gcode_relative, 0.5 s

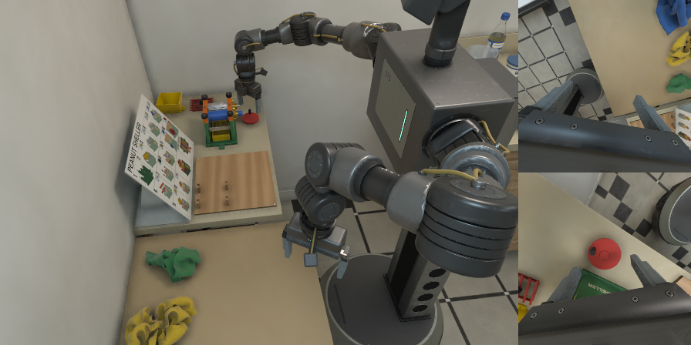R 481 -612 70, 0 0 -100, -69 72 0, 90. L 401 339 313, 1 0 -100, 84 -54 0, 110. Base. Camera 526 805 1059, -3 -71 -70, -99 10 -6

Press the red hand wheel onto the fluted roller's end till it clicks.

T1 G91 G1 X0.8 Y0.1 Z-38.9 A0.0 B0.0 C-1.1 S89.8
